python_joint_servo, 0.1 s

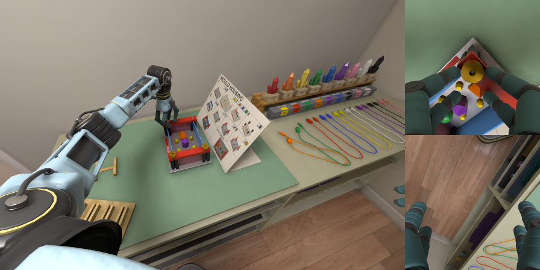R joints -25 119 31 107 116 -85 -46, 431 -339 274, 0 0 -100, 24 97 0, 112, tips 19 -66 131, 19 66 131, -19 66 131, -19 -66 131. L joints 62 46 -45 57 -120 98 0, 567 436 117, 0 0 -100, 100 -1 0, 31, tips 19 24 131, 19 -24 131, -19 -23 131, -19 23 131. Torso joints 700. Base. Head 27 45. Camera 126 37 602, 63 32 -71, 45 -89 0
right.servo_j([-0.429, 2.073, 0.534, 1.876, 2.020, -1.484, -0.805])
right.gripper.move(0.112)
right.move_thumb(0.019, -0.066, 0.131)
right.move_index(0.019, 0.066, 0.131)
right.move_middle(-0.019, 0.066, 0.131)
right.move_ring(-0.019, -0.066, 0.131)
left.servo_j([1.080, 0.796, -0.778, 0.990, -2.087, 1.716, 0.007])
left.gripper.move(0.031)
left.move_thumb(0.019, 0.024, 0.131)
left.move_index(0.019, -0.024, 0.131)
left.move_middle(-0.019, -0.023, 0.131)
left.move_ring(-0.019, 0.023, 0.131)
torso.move(0.700)
base.move(0.000, 0.000, 0.000)
head.move(0.466, 0.786)

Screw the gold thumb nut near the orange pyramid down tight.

left.servo_j([1.087, 0.737, -0.712, 0.909, -2.174, 1.719, 0.541])
left.move_thumb(0.019, 0.023, 0.131)
left.move_index(0.019, -0.023, 0.131)
